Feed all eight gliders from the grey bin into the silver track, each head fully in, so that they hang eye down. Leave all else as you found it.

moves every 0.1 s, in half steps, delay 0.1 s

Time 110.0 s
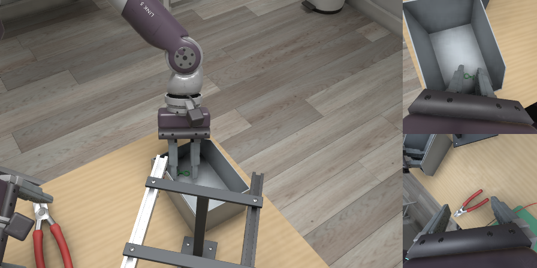C549 R447637319532591527496529404094e385540336 L501664368506585447400502492029e444577423

L505460507482444513500
L505454509477424520489
L506454511474414526500
L506456511470410529500
L505460509468410529500
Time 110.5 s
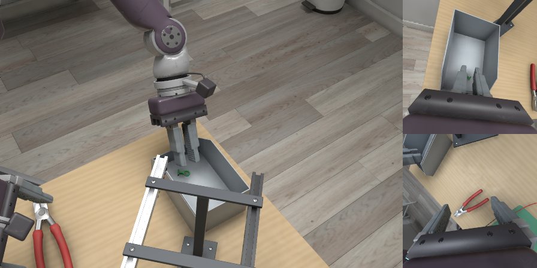C549 R447637319532591527496529404094e385540336 L503653370528576441426478437018e437564426

L505464507468412529500
L505470505468412531500
L505472505466412531500
L505476503464412532500
L507482503464412532500
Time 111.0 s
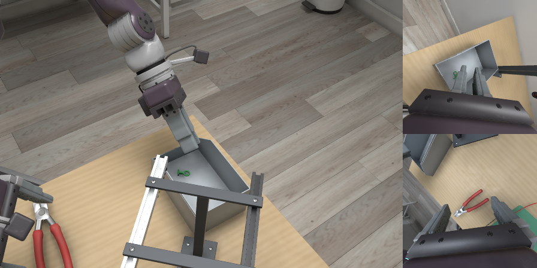C549 R447637319532591527496529404094e385540336 L504645371551570450496444417018e429559425

L506488501462412532500
L504492499462414530500
L504496499462414530500
L504500499462412528500
L502508502462412528500
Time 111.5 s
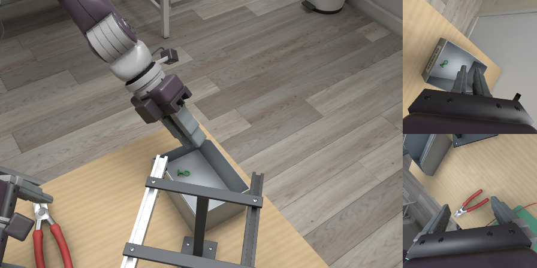C549 R447637319532591527496529404094e385540336 L506642371562574474571433477018e421565420

L502512500462412528500
L502518500464412528500
L500522500464410528500
L498526502464410528500
L496532503464412528500
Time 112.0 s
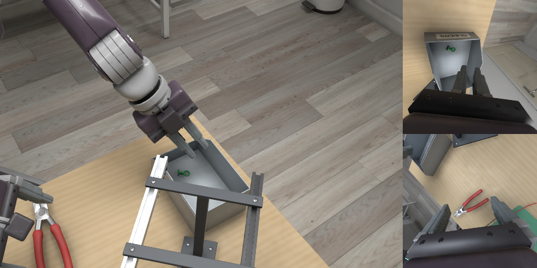C549 R447637319532591526496529404094e385540336 L506647371553585496568460561018e426575413

Re502504500 L494538501466412527500e537536478
Re502506500 L492540501468414529500e543524479
Re498504500 L492538501472426526500e540518486
Re500504500 L492532501479440521500e533516493
L494522503486464514500e522512497
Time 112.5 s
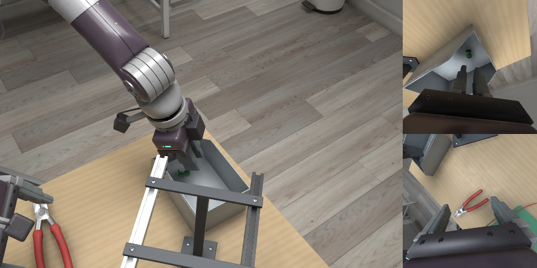C549 R447637319532591527496529404094e385541336 L505657371531595502514493599018e434580409

L496512503493484505500e510508501
Le502504502
hold
hold
L498498502500500500500
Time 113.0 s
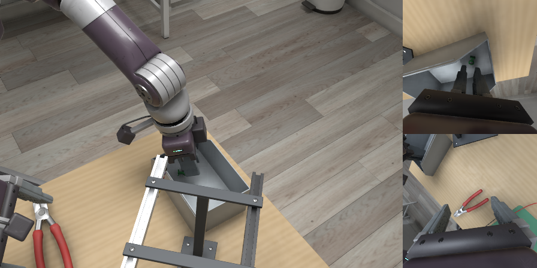C549 R447637319532591527496529404094e385541336 L504661371525597501496500600018e437582408

L498500502
L498506502
L498512502
L498514502
Re500502500 L498514502e506504497
L498510502
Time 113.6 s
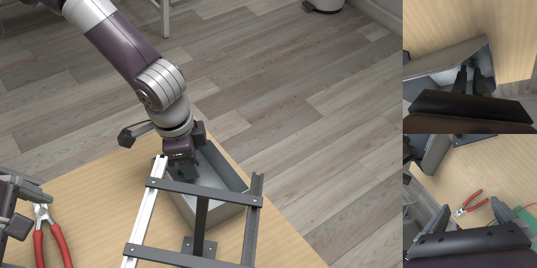C549 R447637319532591527496529404094e385541336 L504664371525597501496500600018e437583408

L498506502
hold
hold
L498498502500500500492
hold
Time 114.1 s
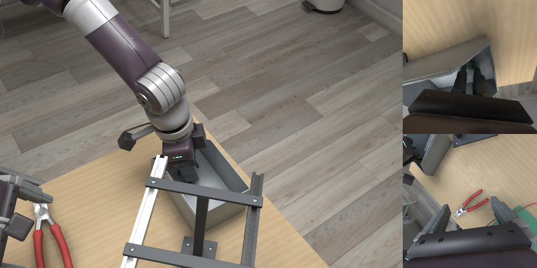C549 R447637319532591527496529404094e385541336 L504665371525597501496500600018e438583408

hold
hold
L498498502500500500497
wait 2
L498478500501510496494
L497456496504526489494
L495440491509550480494
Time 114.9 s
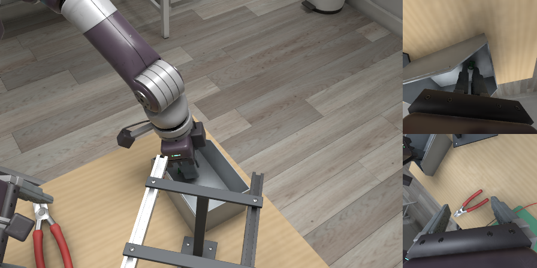C549 R447637319532591527496529404094e385541336 L504662370527596500502499600013e437582408

L492434485516572471500
L489434483519584465500
L487440482521588463500
L485448482525588462500
L486452484527588462500
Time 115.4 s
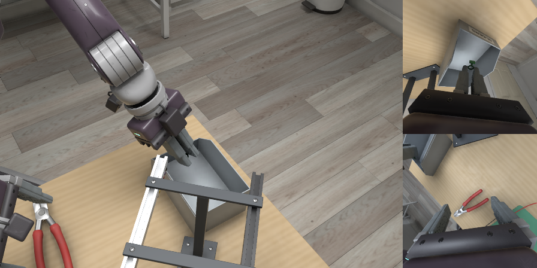C549 R447637319532591527496529404094e385541336 L502645365553583485568469567013e425562412

L486456486526588460500
L484460486526586456500
L484464486526586454500
L484468486527584452500
L484472488527582448500
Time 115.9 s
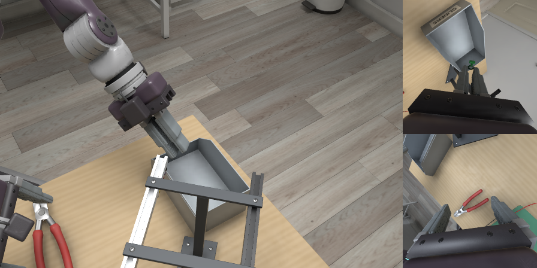C549 R447637319532591527496529404094e385541336 L498634361562566457570429491013e416559422

L486474490526582444500
L486478490524580442500
Re502500498 L488480490524578440500e493548533
L491482491521576434500e511530521
L494484489518574433500e526518512
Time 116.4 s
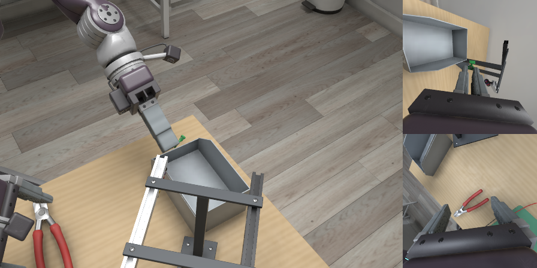C549 R447637319532591527496529404094e385541336 L494629357550548428497418443013e413570431

Re500500500 L496486488516572431500e534526509
L496488488514572429500
L498488486512574428500
L498490484510574428500
L499494482506574430500
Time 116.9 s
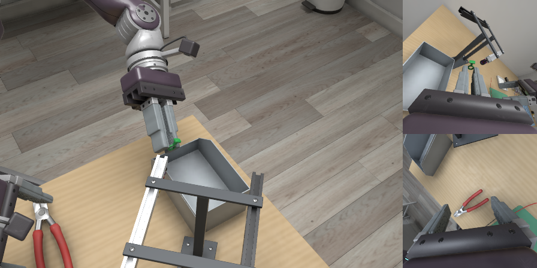C549 R447637319532591526496529404094e385541336 L493626353520536409417457465013e423579432

Re502502498 L499494478502574433500e576540481
L498496476498566442500e573534475
L498496476498552456500e561532475
L497498482498532474500e538526480
L496496488498514488500e517516489
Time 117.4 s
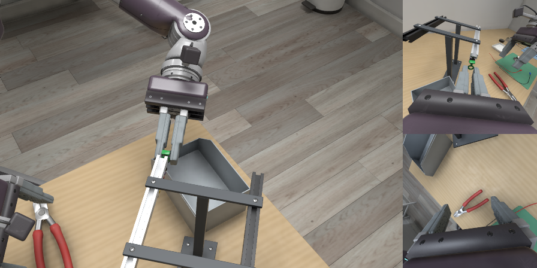C549 R447637319532591526496529404094e385540336 L493625347486536408401502515013e439588427

L497496494497504496500e505508495
Le502504498
hold
hold
L498498502
hold
